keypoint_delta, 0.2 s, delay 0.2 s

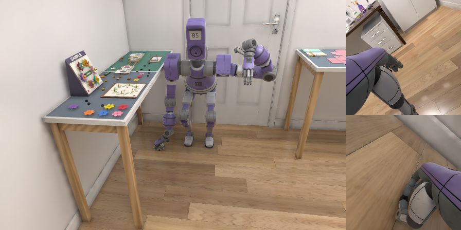R -192 1350 1797, 3 100 0, -99 3 11, 3, tips 18 34 106, 19 60 107, 6 44 66, -10 40 59. L 434 554 1448, 0 100 0, 18 0 98, 96, tips 15 12 123, 21 -106 124, 4 -106 125, -13 -107 122. Base. Camera 1346, -2 48 88, 100 5 0

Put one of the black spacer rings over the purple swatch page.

R501488499497501502506501500t500502499i501497499m500500499r500501499 L500500500 B500500500
